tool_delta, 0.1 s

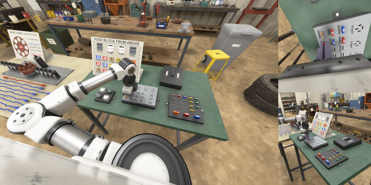R -54 477 365, 0 100 0, 24 0 97, 4. Base. Camera 542, 0 77 64, 100 0 0

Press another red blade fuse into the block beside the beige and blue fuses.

R499501503500500500496
